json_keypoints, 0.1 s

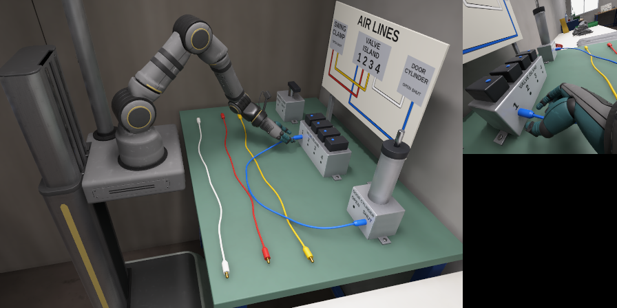R 565 56 46, 84 11 -53, 2 -98 -18, 18, tips 13 18 105, 12 60 105, 5 37 62. Base. Camera 154 -848 655, 17 80 -58, 98 -21 0
{"arm": {"points": [464.1, 42.1, 109.6, 564.7, 74.5, 49.7, 565.6, 37.1, 42.9], "thumb": [12.7, 18.0, 104.7], "index": [12.3, 60.4, 105.4], "middle": [5.5, 36.9, 62.2]}, "base": [0.0, 0.0, 0.000]}

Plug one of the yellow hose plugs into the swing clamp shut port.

{"arm": {"points": [450.6, 43.9, 126.9, 550.2, 78.6, 66.7, 552.0, 41.3, 60.1], "thumb": [12.7, 18.1, 104.7], "index": [12.1, 60.2, 105.4], "middle": [5.5, 37.0, 62.6]}, "base": [0.2, 0.0, 0.000]}
